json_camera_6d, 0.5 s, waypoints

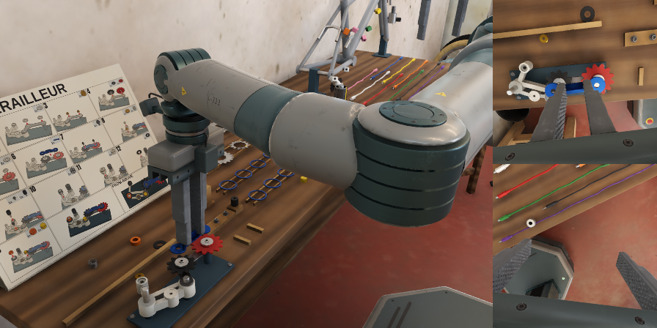R 606 -410 1466, 0 89 46, 93 -17 33, 128. L -91 110 763, -2 90 43, 52 -35 77, 25. Base. Camera 1323, 0 -89 -46
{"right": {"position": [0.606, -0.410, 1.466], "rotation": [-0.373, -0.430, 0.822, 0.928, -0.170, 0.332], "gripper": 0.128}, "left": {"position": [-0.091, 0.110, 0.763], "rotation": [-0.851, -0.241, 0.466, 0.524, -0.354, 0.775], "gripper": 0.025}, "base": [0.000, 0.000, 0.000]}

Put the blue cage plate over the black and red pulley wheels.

{"right": {"position": [0.606, -0.410, 1.466], "rotation": [-0.373, -0.430, 0.822, 0.928, -0.171, 0.331], "gripper": 0.128}, "left": {"position": [-0.086, 0.127, 0.774], "rotation": [-0.831, -0.256, 0.494, 0.556, -0.384, 0.737], "gripper": 0.020}, "base": [0.000, 0.000, 0.000]}
